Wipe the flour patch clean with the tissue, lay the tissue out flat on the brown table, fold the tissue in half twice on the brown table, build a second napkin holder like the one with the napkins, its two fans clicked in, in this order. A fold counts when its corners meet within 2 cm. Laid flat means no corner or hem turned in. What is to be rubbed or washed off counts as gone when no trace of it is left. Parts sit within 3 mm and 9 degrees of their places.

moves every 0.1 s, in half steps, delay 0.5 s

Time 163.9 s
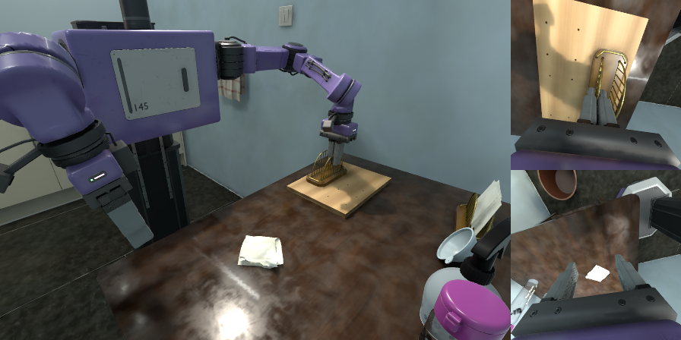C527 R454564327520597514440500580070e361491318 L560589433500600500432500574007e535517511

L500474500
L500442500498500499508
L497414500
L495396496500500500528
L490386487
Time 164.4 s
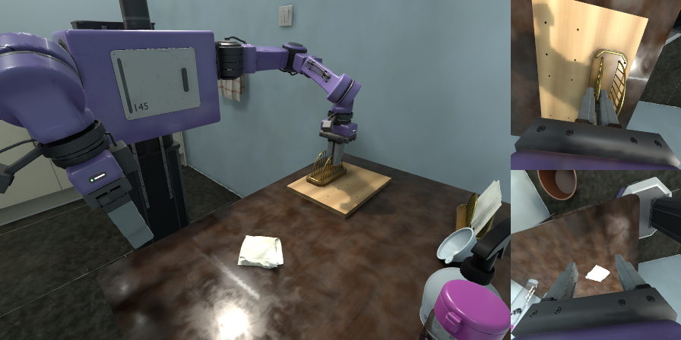C527 R454564327520597515440500580070e361491318 L560589433500600500432500574019e535517511

L487386479502500501515
L486400476
L488422480500500500500
L492452488
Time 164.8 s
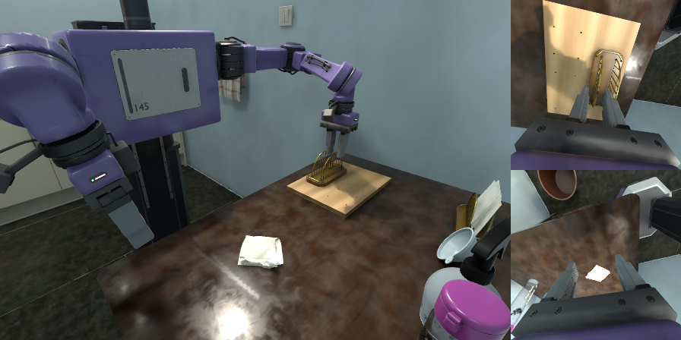C527 R454564327520597514440500580070e361491318 L560579433501600500432501574041e534516512

hold
hold
hold
hold
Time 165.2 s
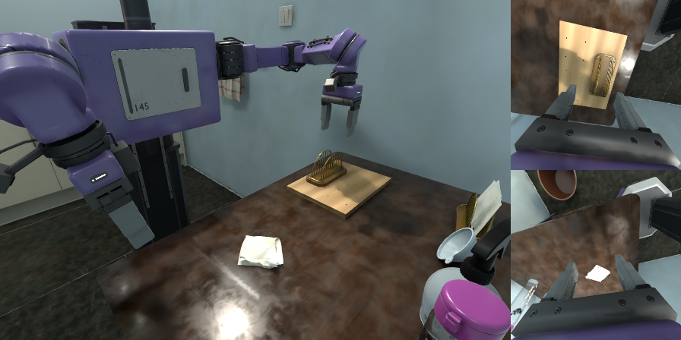C527 R454564327520597515440500580070e361491318 L558560429500600500432500574070e535515511

hold
hold
hold
hold
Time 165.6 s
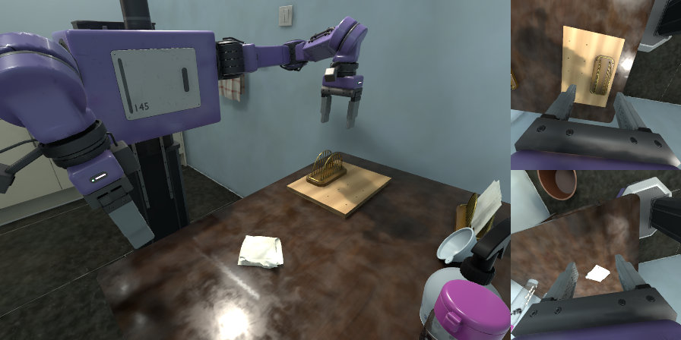C527 R454564327520597515440500580070e361491318 L557556428501600500432501574070e536514509

hold
hold
hold
hold
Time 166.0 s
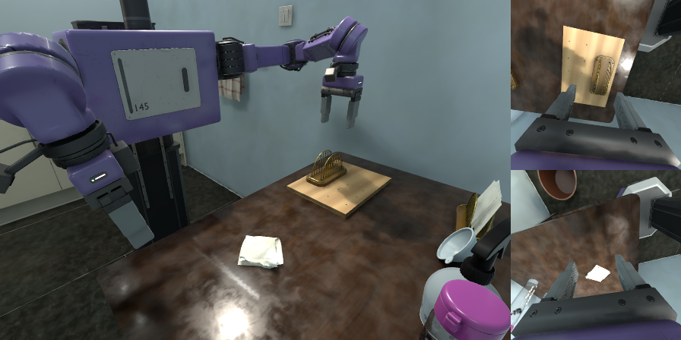C527 R454564327520597515440500580070e361491318 L557556428500600500432501574070e536514509

hold
hold
hold
hold
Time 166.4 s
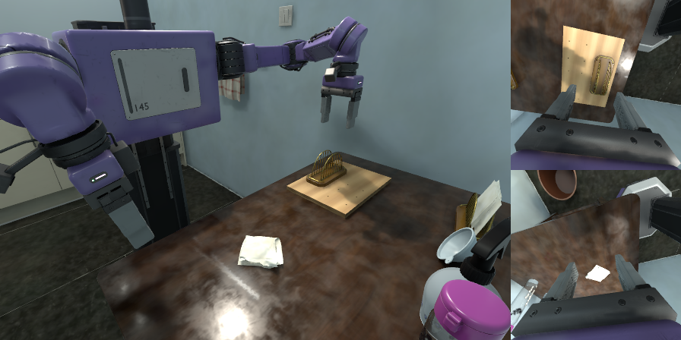C527 R454564327520597515440500580070e361491318 L557556428500600500432501574070e536514509

done
